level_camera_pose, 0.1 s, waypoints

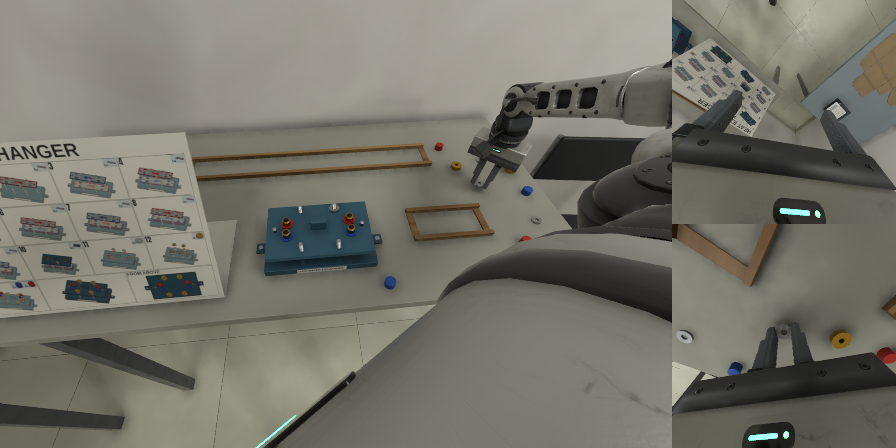R 365 484 515, 0 100 0, -77 0 63, 20. L -516 -24 8, 0 100 0, -81 0 -59, 110. Base. Head -36 52. Camera 1329, 0 79 61, 100 0 0
R591621379500600500423500563020 L371494252500600500419500441110 B500500500 E500500

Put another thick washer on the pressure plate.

R577603375499600499423500564000 E502499
